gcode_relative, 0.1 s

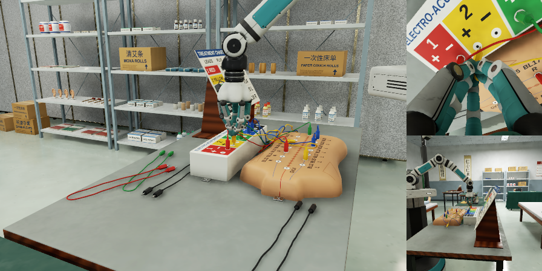R 338 546 135, 0 1 -100, -74 -68 0, 2, tips 0 -7 149, 6 0 146, 3 8 146, -8 7 148, -8 -1 151. Base. Camera -566 946 395, 91 -30 -27, -32 -95 -1

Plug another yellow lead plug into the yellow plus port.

G91 G1 X-0.6 Y-2.0 Z3.1 A0.1 B0.1 C-0.8 S15.2
M100 (index) -0.8 0.1 -1.3
M100 (middle) -0.6 -1.2 -1.5
M100 (ring) 0.5 -1.2 -1.6
M100 (little) 1.4 0.1 -1.2
